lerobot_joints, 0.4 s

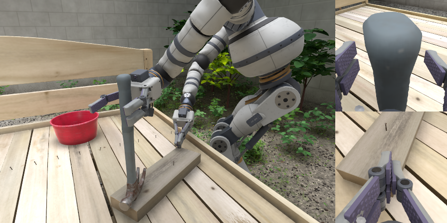R joints 72 -18 65 56 -36 -1 -92, 226 328 80, -6 89 -46, 100 7 0, 0. L joints 61 99 102 118 2 94 -44, 276 671 315, 18 96 -19, 98 -19 0, 90. Torso joints 312. Camera 14 1058 470, 31 -89 -33, -95 -32 -1
{"right_j1.pos": 72.0, "right_j2.pos": -17.6, "right_j3.pos": 65.5, "right_j4.pos": 55.9, "right_j5.pos": -35.7, "right_j6.pos": -0.7, "right_j7.pos": -92.5, "right_grip.pos": 0, "left_j1.pos": 61.0, "left_j2.pos": 99.0, "left_j3.pos": 102.5, "left_j4.pos": 118.1, "left_j5.pos": 1.9, "left_j6.pos": 93.8, "left_j7.pos": -43.7, "left_grip.pos": 75, "t1.pos": 311.9}

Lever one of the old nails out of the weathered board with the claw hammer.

{"right_j1.pos": 71.9, "right_j2.pos": -18.4, "right_j3.pos": 63.9, "right_j4.pos": 53.6, "right_j5.pos": -35.3, "right_j6.pos": -0.8, "right_j7.pos": -91.9, "right_grip.pos": 4, "left_j1.pos": 52.9, "left_j2.pos": 104.3, "left_j3.pos": 98.6, "left_j4.pos": 120.8, "left_j5.pos": -11.4, "left_j6.pos": 78.9, "left_j7.pos": -35.2, "left_grip.pos": 75, "t1.pos": 311.2}
